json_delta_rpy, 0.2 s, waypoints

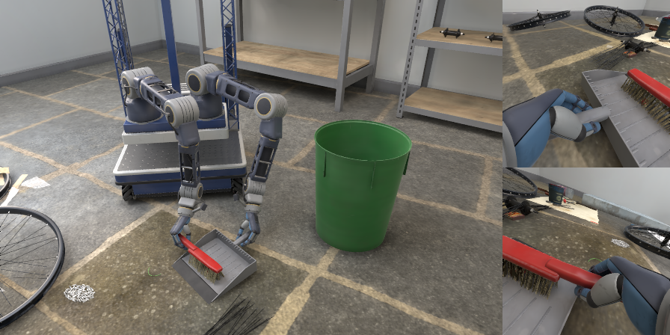R 675 34 50, 41 27 -87, 55 -83 0, 0, tips 13 34 102, 18 44 104, 4 39 102, -10 37 101. L 673 242 55, 26 -66 -70, -79 -57 24, 11, tips 13 -28 104, 17 -56 105, 3 -46 106, -10 -47 102. Camera 1801 206 1026, -86 6 -50, 9 100 -2

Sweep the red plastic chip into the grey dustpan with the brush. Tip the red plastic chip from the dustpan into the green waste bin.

{"right": {"position": {"x": 10.7, "y": -14.9, "z": 64.0}, "rotation": {"roll": 0.2, "pitch": -0.1, "yaw": 0.1}, "thumb": {"thumb_x": 4.0, "thumb_y": 19.2, "thumb_z": -8.6}, "index": {"index_x": -1.9, "index_y": -18.6, "index_z": -9.8}, "middle": {"middle_x": 0.1, "middle_y": -0.4, "middle_z": -0.2}, "ring": {"ring_x": 0.0, "ring_y": -0.9, "ring_z": -0.9}}, "left": {"position": {"x": 0.2, "y": 0.0, "z": 0.1}, "rotation": {"roll": 0.1, "pitch": -0.2, "yaw": 0.0}, "grip": 0.00, "thumb": {"thumb_x": 4.4, "thumb_y": -27.2, "thumb_z": -12.2}, "index": {"index_x": 0.0, "index_y": 19.8, "index_z": -6.9}, "middle": {"middle_x": 0.4, "middle_y": 7.7, "middle_z": -3.8}, "ring": {"ring_x": 0.0, "ring_y": 0.4, "ring_z": 0.0}}}
